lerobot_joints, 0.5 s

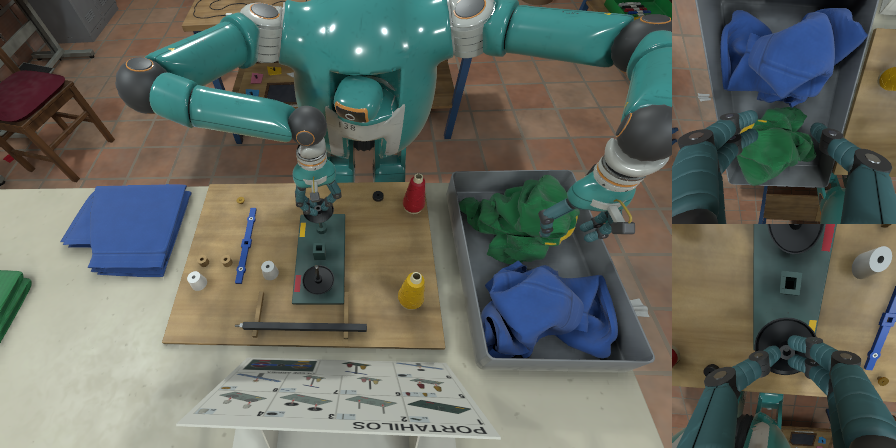R joints 103 58 -86 125 -88 77 -10, 366 -109 941, 3 -1 -100, 15 -99 1, 7, tips 0 -12 144, 12 12 147, -12 12 146. L joints 90 80 -64 89 -81 97 -59, 499 369 1037, 0 0 -100, 0 -100 0, 58, tips 0 38 145, 12 -37 147, -12 -37 147. Torso joints 468. Base. Camera 877 -9 1622, -56 -7 -83, -4 100 -6
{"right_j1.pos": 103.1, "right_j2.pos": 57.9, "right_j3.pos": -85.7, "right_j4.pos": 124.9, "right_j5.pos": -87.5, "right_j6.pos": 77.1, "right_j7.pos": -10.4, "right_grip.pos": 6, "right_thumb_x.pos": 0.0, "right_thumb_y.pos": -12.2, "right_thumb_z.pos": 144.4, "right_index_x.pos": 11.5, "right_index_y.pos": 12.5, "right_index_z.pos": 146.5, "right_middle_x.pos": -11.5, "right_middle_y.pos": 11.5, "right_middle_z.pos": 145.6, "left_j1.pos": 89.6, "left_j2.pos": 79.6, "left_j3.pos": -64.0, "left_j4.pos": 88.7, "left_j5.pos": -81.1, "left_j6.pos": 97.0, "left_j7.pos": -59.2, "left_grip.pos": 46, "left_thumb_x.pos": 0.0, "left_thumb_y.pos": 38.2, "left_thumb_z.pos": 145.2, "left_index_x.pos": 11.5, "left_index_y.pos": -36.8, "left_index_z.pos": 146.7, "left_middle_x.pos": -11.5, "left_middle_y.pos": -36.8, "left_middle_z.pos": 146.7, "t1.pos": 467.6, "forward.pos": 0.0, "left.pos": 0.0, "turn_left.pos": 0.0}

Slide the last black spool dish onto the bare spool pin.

{"right_j1.pos": 99.0, "right_j2.pos": 55.2, "right_j3.pos": -90.0, "right_j4.pos": 123.8, "right_j5.pos": -94.4, "right_j6.pos": 73.2, "right_j7.pos": -9.0, "right_grip.pos": 0, "right_thumb_x.pos": 0.0, "right_thumb_y.pos": -1.7, "right_thumb_z.pos": 139.7, "right_index_x.pos": 11.5, "right_index_y.pos": 2.5, "right_index_z.pos": 141.5, "right_middle_x.pos": -11.5, "right_middle_y.pos": 3.7, "right_middle_z.pos": 142.7, "left_j1.pos": 89.5, "left_j2.pos": 79.4, "left_j3.pos": -64.1, "left_j4.pos": 88.6, "left_j5.pos": -81.1, "left_j6.pos": 96.9, "left_j7.pos": -59.3, "left_grip.pos": 46, "left_thumb_x.pos": 0.0, "left_thumb_y.pos": 38.2, "left_thumb_z.pos": 145.2, "left_index_x.pos": 11.5, "left_index_y.pos": -37.2, "left_index_z.pos": 146.8, "left_middle_x.pos": -11.5, "left_middle_y.pos": -37.2, "left_middle_z.pos": 146.8, "t1.pos": 468.1, "forward.pos": -0.1, "left.pos": -0.1, "turn_left.pos": 0.0}
